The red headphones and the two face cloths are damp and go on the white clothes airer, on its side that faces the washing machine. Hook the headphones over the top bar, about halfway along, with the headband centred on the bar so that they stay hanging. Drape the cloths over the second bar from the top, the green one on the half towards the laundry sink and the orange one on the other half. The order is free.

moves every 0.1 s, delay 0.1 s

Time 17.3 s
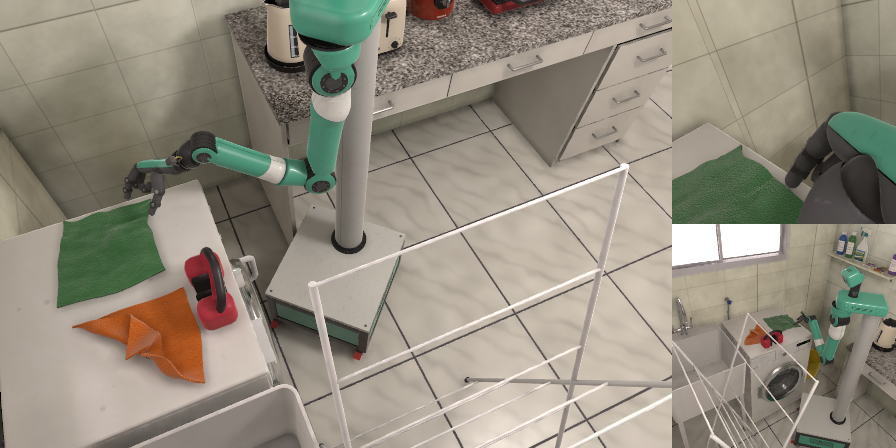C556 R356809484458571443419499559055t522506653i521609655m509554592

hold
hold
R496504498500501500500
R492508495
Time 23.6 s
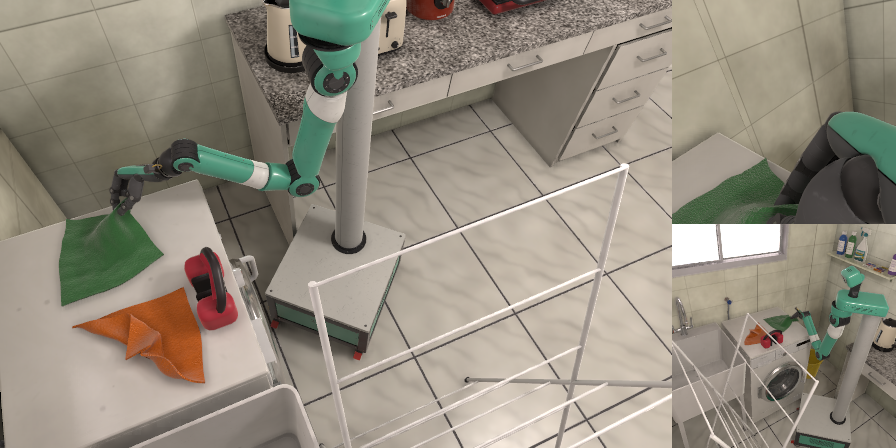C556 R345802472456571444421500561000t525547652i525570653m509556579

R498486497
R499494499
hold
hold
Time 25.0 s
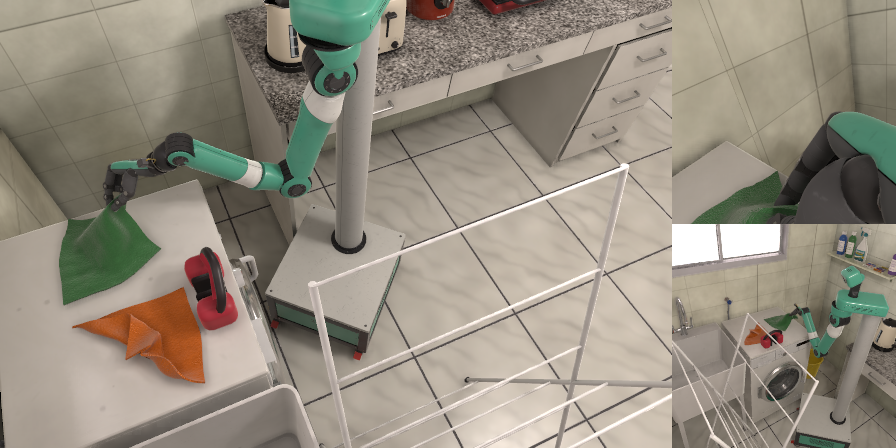C556 R344795471457571444421500561000t525547652i525570653m509556578

R498464491500498502500
R500455487500497502500
R501449483500497502500
R504447480499496503500
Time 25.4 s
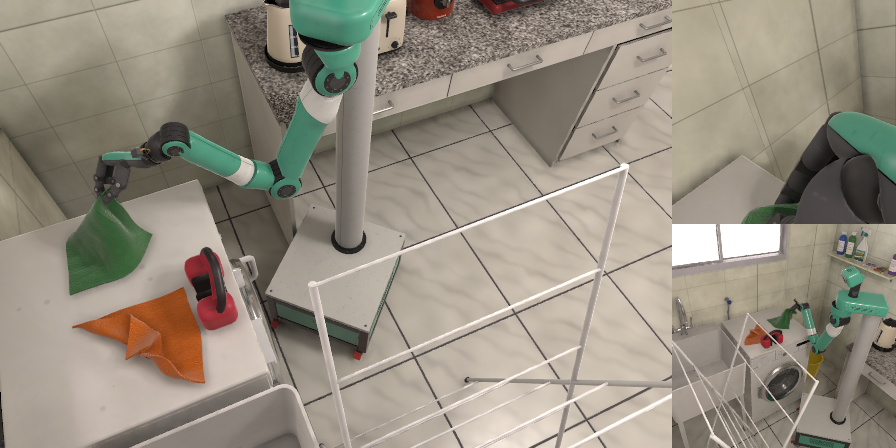C556 R344778466456569442419497558000t525547652i525570653m509556578

R507449478499496503500
R510451475500496503500
R513453472500496503500
R518457469499495503500
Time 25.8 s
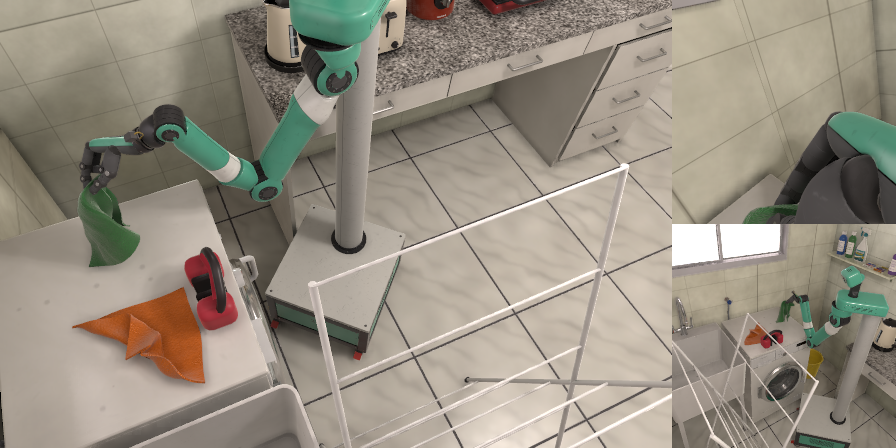C556 R347756455456567440416494554000t525547652i525570653m509556578

R522461467499495502500
R525466464499496502500
R528470462499496502500
R531473461499495502500
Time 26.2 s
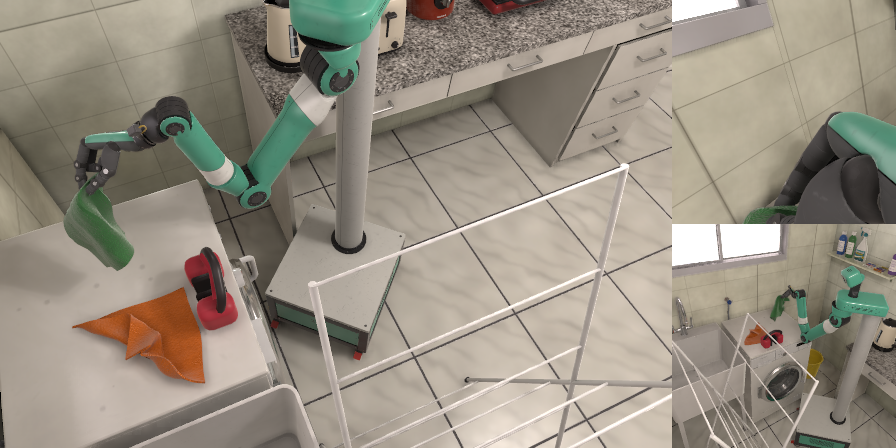C556 R357739440458564436413491549000t526547652i525570653m509556578

R532475461499495502500
R533476462499495502500
R534477462499495502500
R535477463499495502500t500528488
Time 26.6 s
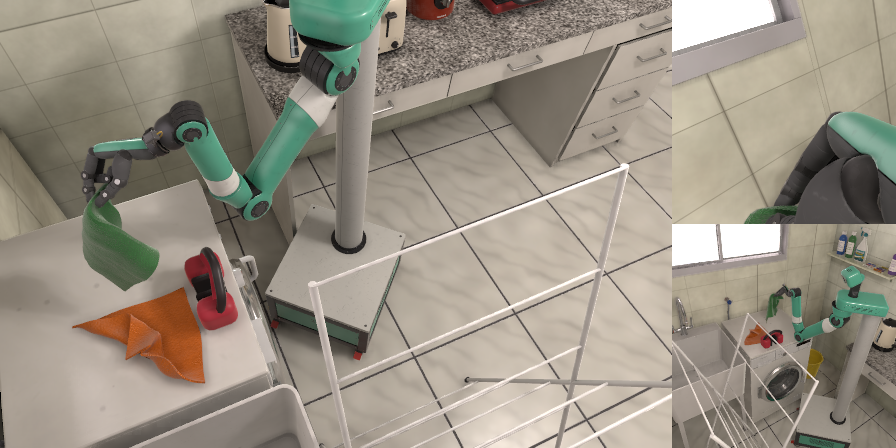C556 R371728423460562433410489543000t526547652i525570653m509556578

R536477463499495502500
R536478464499495502500
R537479465499495502500
R539479466499495501500
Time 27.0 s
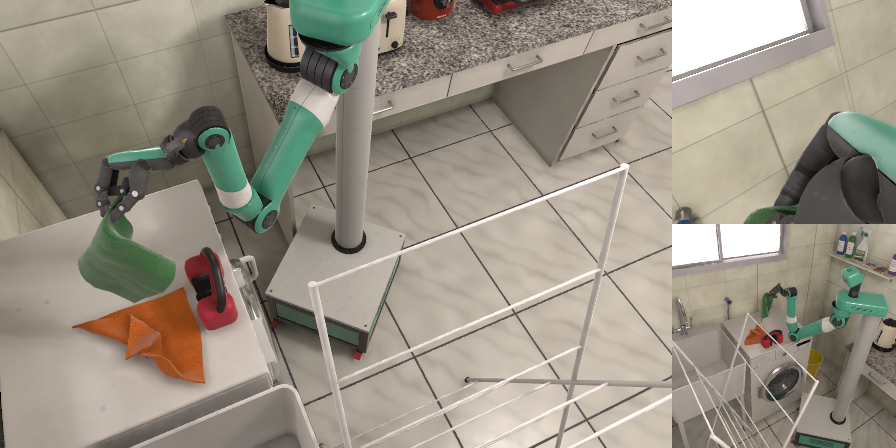C556 R387718406463560429408486537000t526547652i525570653m509556578

R540480466499495501500
R542482468498494502500
R544486471498494502500
R547491475499494501500
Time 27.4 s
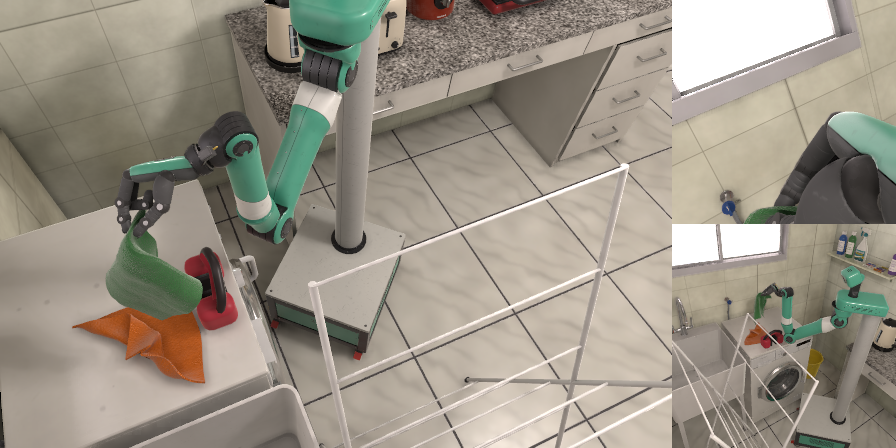C556 R406710391467558425406485530000t526547652i525570653m509556578

R551496478499494501500
R553502484499495501500
R553507488499495500500i505474488
R553512493499494500500
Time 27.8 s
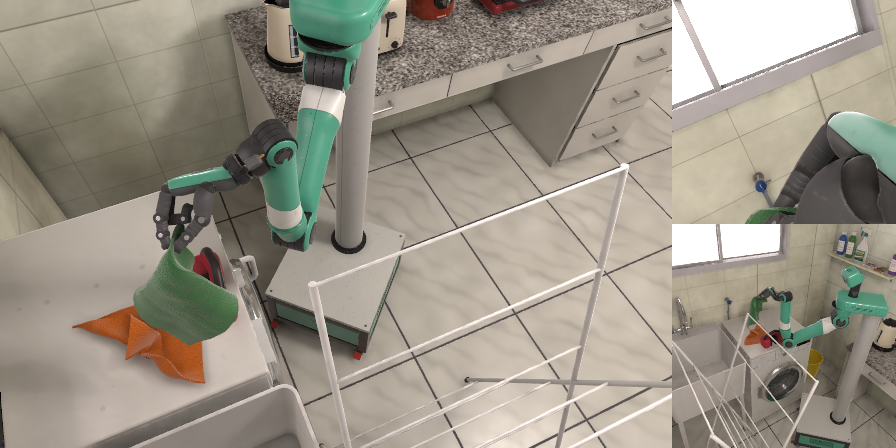C556 R428709382472556422404483522000t526547652i525570653m509556578

R552517498499494500500
R552520501499495500500
R551522504500496500500
R550524506500495500500
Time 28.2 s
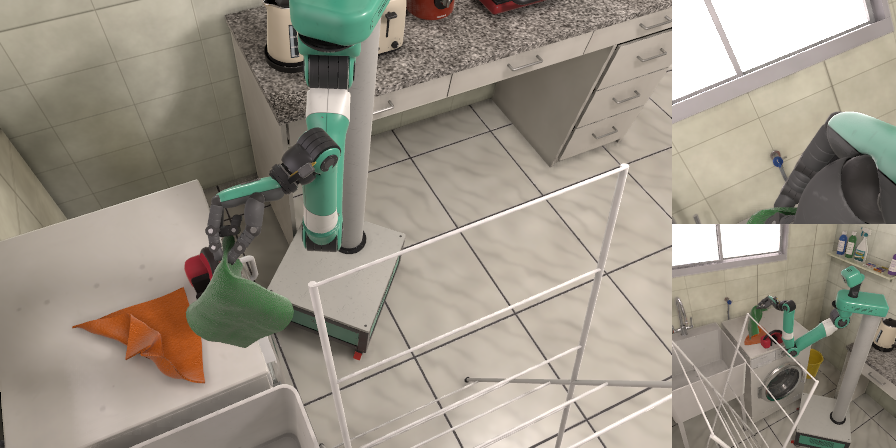C556 R452717381478555419403483515000t526547652i525569653m509555578

R549524506500495500500
R549524507500495500500
R550524507500495499500
R550524508500495499500
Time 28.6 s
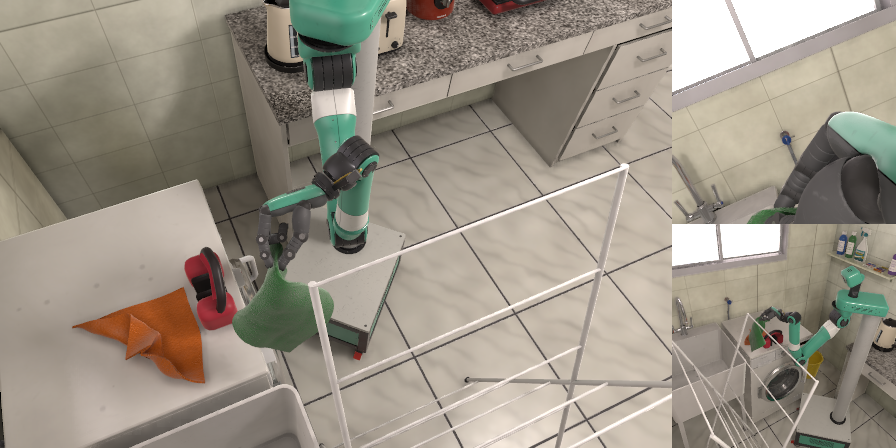C556 R475728384483554418402483509000t527546652i525569653m509555578

R550524508500495500500
R550524509500495500500
R549523509500494500500
R549523509500494500500
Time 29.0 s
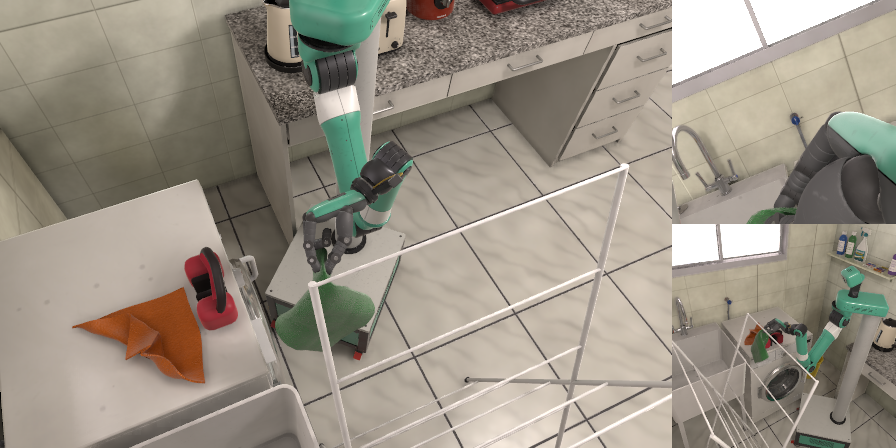C556 R497738388489554416402483502000t527546652i525569653m509555578

R548523510500495500500
R543521509500495500500
R537518508500496500500
R526512505500497499500
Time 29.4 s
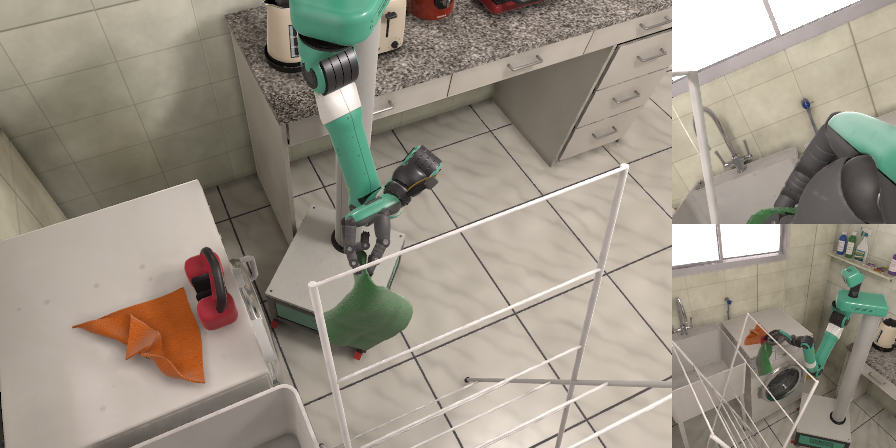C556 R517748392495553415402482495000t527546652i525569653m509555578

R516507503
R506503501500498500500
R501501500
hold
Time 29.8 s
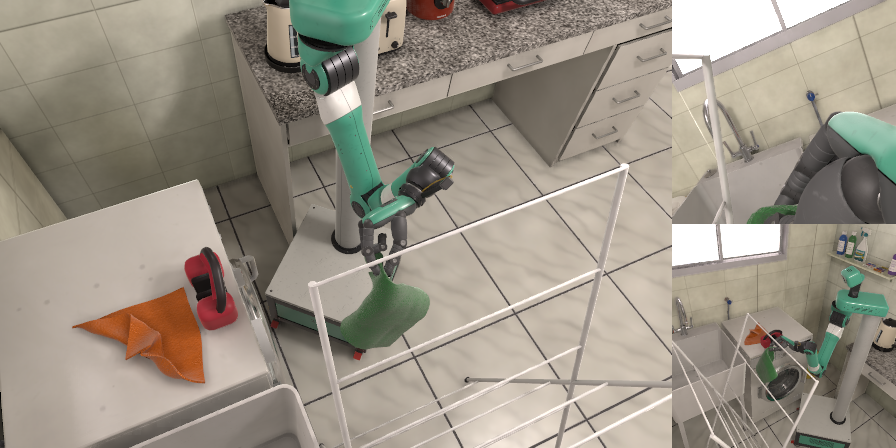C556 R524751393497552415402482493000t527546652i525569653m509555578

hold
hold
hold
hold
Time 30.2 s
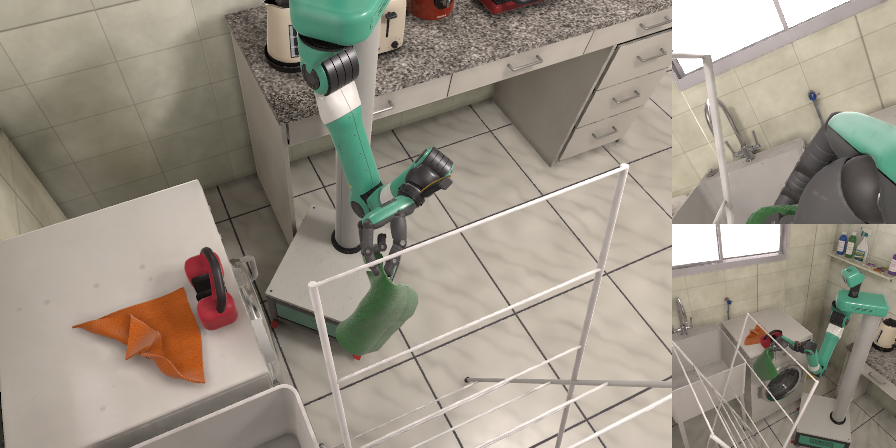C556 R523751393497553415402482492000t527546652i525569653m509555578

hold
hold
hold
hold
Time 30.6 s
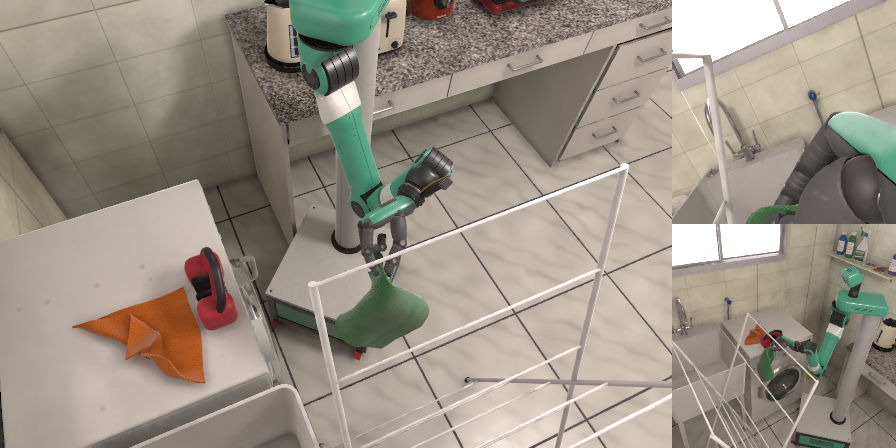C556 R523751393497553415402482492000t527546652i525569653m509555578

hold
hold
hold
hold
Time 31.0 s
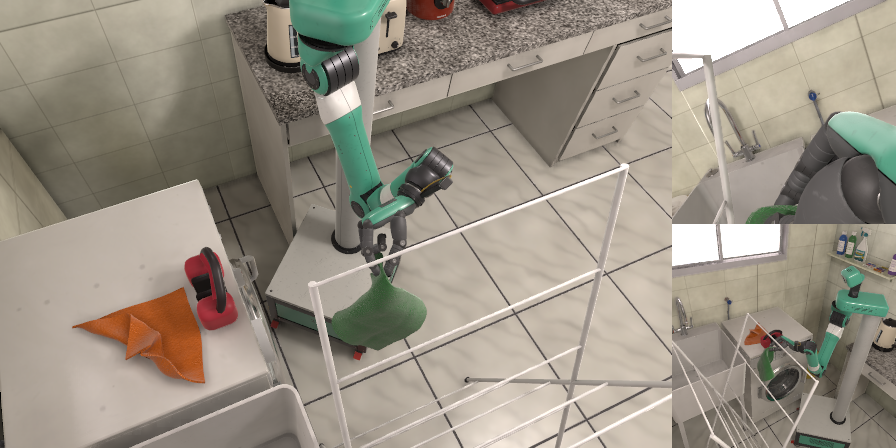C556 R523751393497553415402482492000t527546652i525569653m509555578

hold
hold
hold
hold
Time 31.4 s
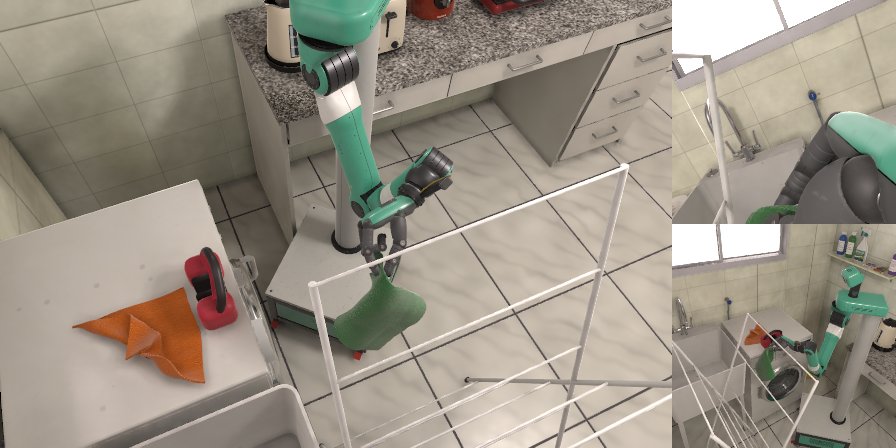C556 R523751393497553415402482492000t527546652i525569653m509555578

hold
hold
hold
hold
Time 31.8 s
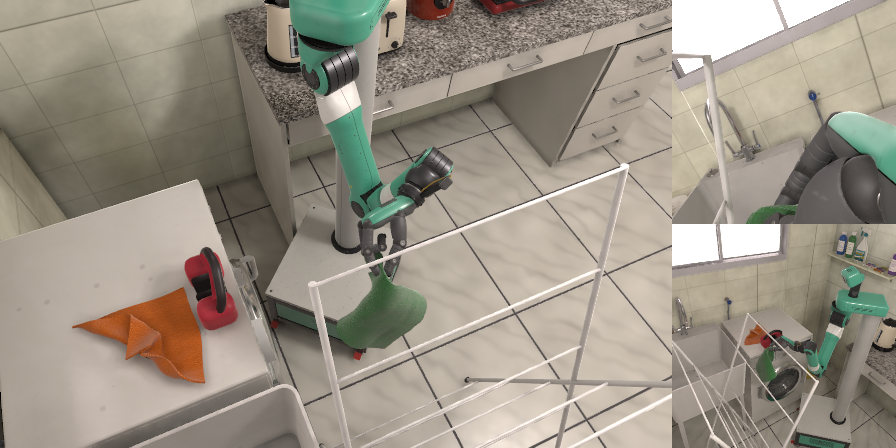C556 R523751393497553415402482492000t527546652i525569653m509555578

hold
hold
hold
hold
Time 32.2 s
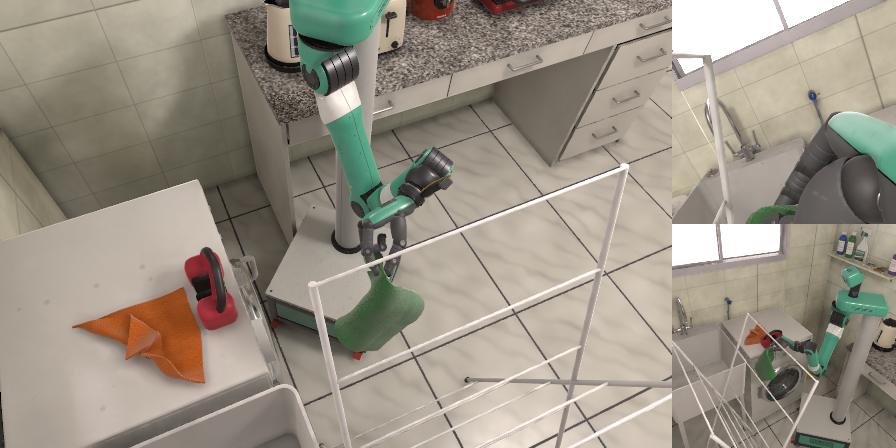C556 R523751393497553415402482492000t527546652i525569653m509555578

hold
hold
hold
hold
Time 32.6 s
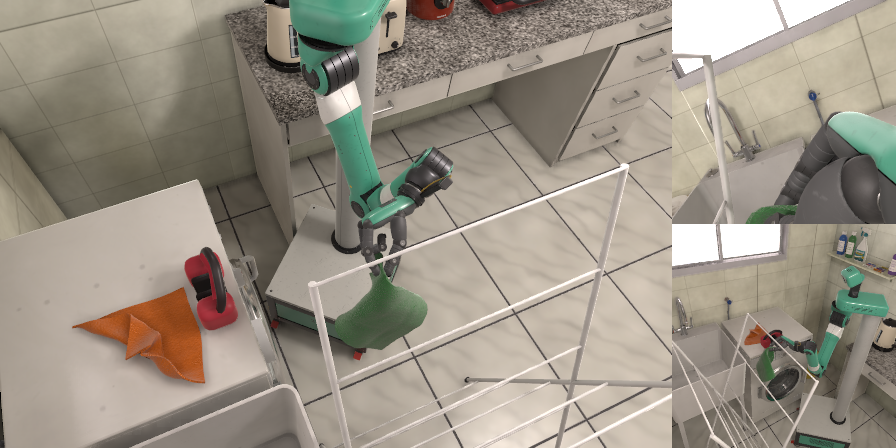C556 R523751393497553415402482492000t527546652i525569653m509555578

hold
hold
hold
hold
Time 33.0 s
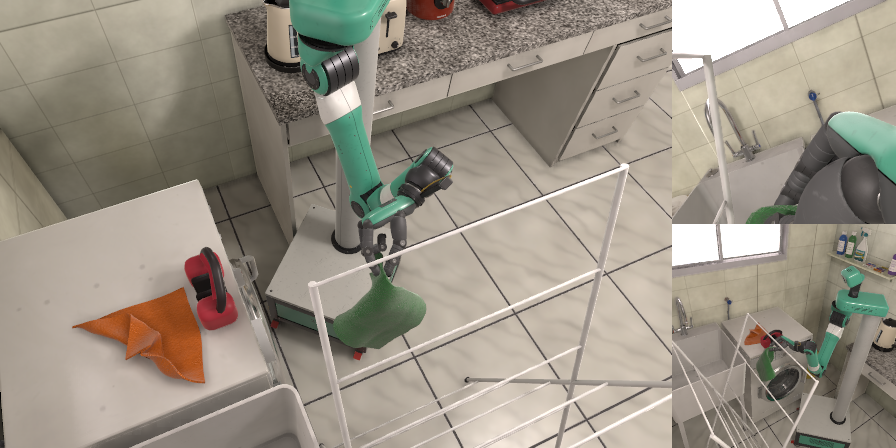C556 R523751393497553415402482492000t527546652i525569653m509555578

hold
hold
hold
hold
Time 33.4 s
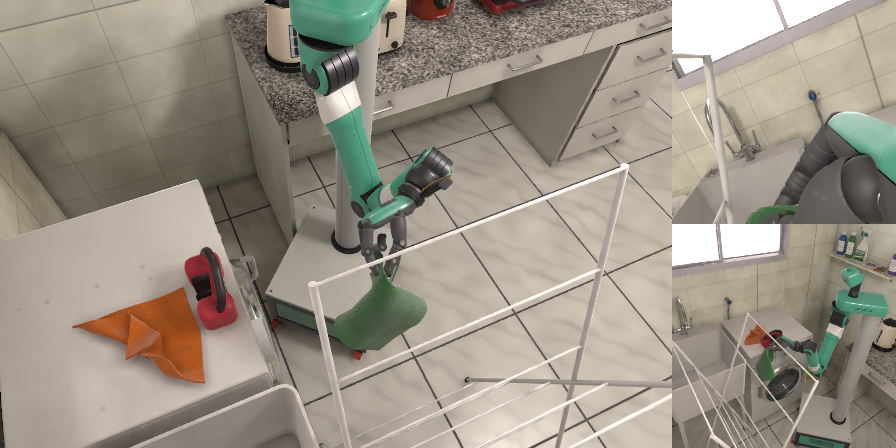C556 R523751393497553415402482492000t527546652i525569653m509555578

hold
hold
hold
hold
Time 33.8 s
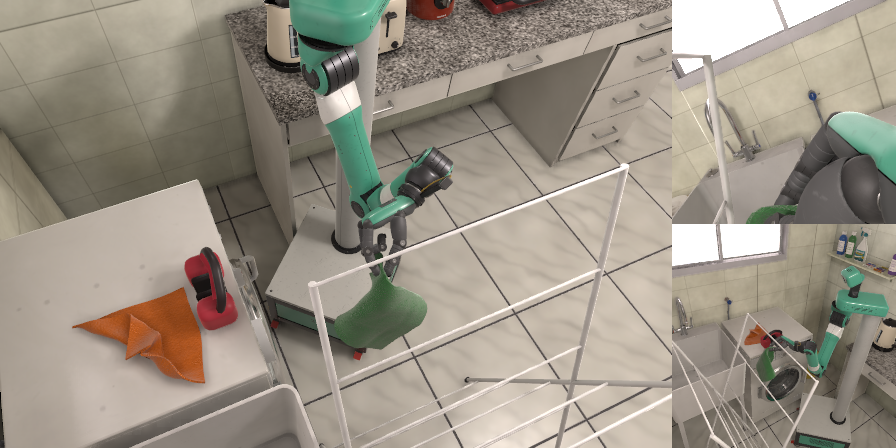C556 R523751393497553415402482492000t527546652i525569653m509555578

hold
hold
hold
hold
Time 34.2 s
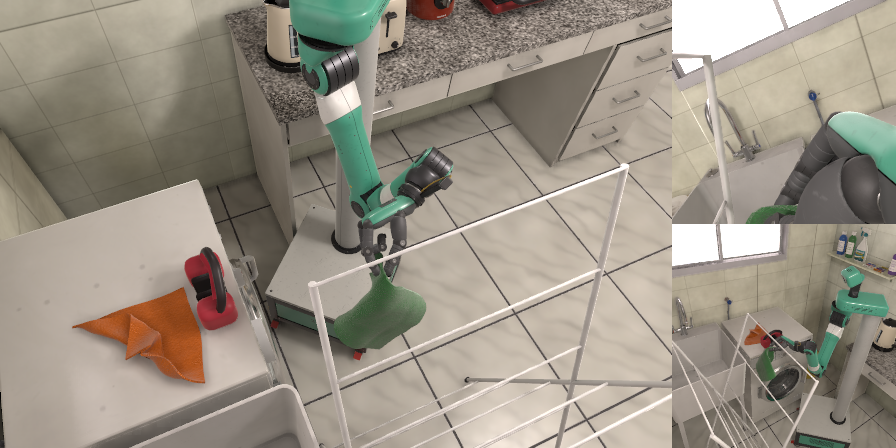C556 R523751393497553415402482492000t527546652i525569653m509555578

hold
hold
hold
hold
